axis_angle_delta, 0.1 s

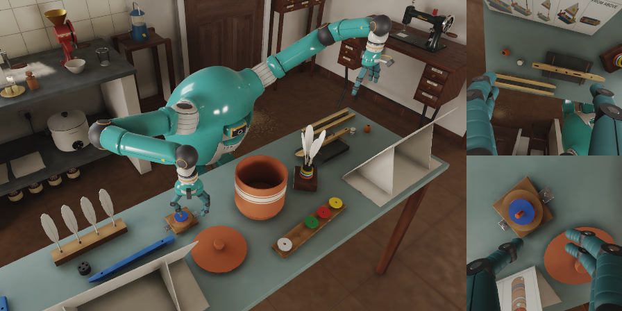R 365 -435 92, 0 -1 -100, 64 77 0, 59, tips 0 -38 146, 12 38 146, -12 38 147. L 505 352 317, -1 0 -100, 0 -100 0, 126, tips 0 75 145, 12 -74 147, -12 -74 147. Base. Camera 1031 -908 1007, -54 54 -64, 71 71 0

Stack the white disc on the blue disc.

right position: 5.2 1.5 0.6; rotation: 0.03 0.33 -0.94 2.1; gripper: 5.8; thumb: 0.0 0.0 0.0; index: 0.0 -0.1 0.0; middle: 0.0 -0.1 0.0
left position: 0.0 0.0 0.0
base: 0.0 0.0 0.0
